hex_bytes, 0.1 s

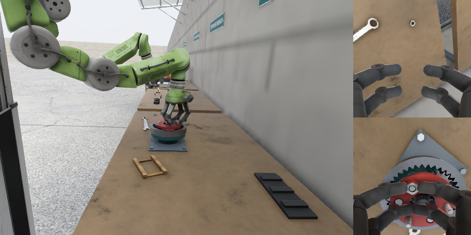R 5 259 866, -2 100 4, -76 1 -64, 11, tips 18 -13 130, 18 14 130, -18 6 130, -18 -5 130. L -99 151 1223, 34 91 25, 34 -36 87, 30, tips 18 23 131, 18 -23 131, -18 -22 131, -18 22 131. Base. Camera 346, 1 26 97, 100 -5 0

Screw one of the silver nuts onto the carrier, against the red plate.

8087D17FE8307F0AB0FFF800800800800800800800800800800800800800800800800800800C34800800800800800800800800800800800800800800800
